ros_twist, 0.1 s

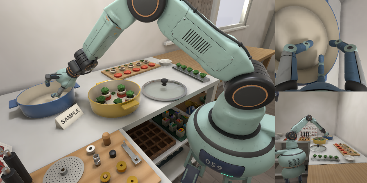R 198 -733 73, 33 -73 -60, -63 -64 44, 51, tips 0 -33 146, 29 17 147, -30 17 147. Base. Camera 481 -28 395, -71 -52 -48, -57 82 -4

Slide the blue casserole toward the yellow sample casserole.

twist: {linear: {x: -0.113, y: 0.045, z: -0.001}, angular: {x: 0.00, y: 0.00, z: 0.00}}
gripper: {position: 0.055}
thumb: {thumb_x: 0.000, thumb_y: 0.000, thumb_z: 0.000}
index: {index_x: 0.000, index_y: 0.000, index_z: 0.000}
middle: {middle_x: 0.000, middle_y: 0.000, middle_z: 0.000}
cmd_vel: {linear: {x: 0.000, y: 0.000}, angular: {z: 0.00}}
